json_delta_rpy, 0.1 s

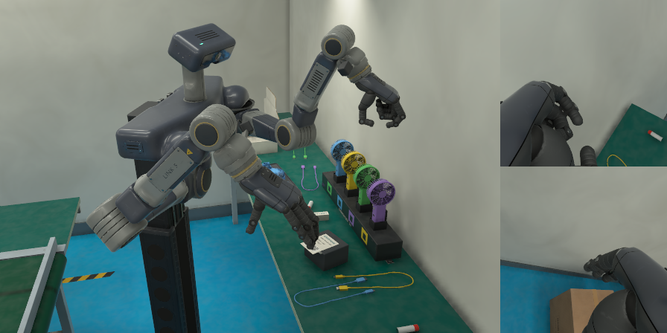R 385 -479 559, 0 0 -100, 100 0 0, 96, tips 15 -12 123, 21 106 124, 4 106 125, -13 107 122, -28 104 102. L 546 -60 621, 0 0 -100, -100 0 0, 15, tips 17 -25 106, 17 -68 108, 6 -43 74, -10 -40 66, -21 -39 60. Base. Camera 549 -1207 1051, -26 87 -43, 96 27 -4

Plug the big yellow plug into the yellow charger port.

{"left": {"position": {"x": 2.5, "y": 0.0, "z": -6.9}, "rotation": {"roll": 0.5, "pitch": 1.0, "yaw": -1.0}}}
